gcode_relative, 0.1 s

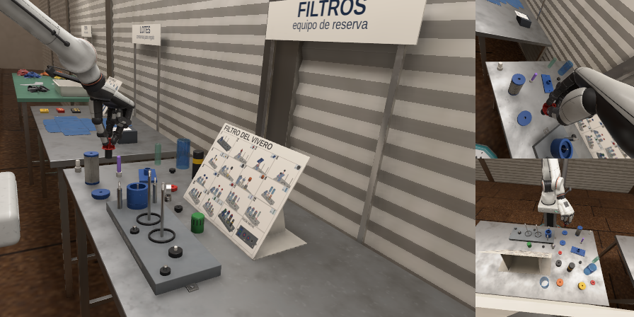R 445 209 205, 0 1 -100, 79 61 0, 1, tips 22 54 176, 34 76 178, 9 77 178, -14 61 80, -31 59 72. Base. Camera 196 -915 507, 53 79 -29, 84 -53 9

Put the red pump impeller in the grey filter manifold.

G91 G1 X2.2 Y-17.8 Z-2.0 A0.1 B0.2 C1.8 S0.0
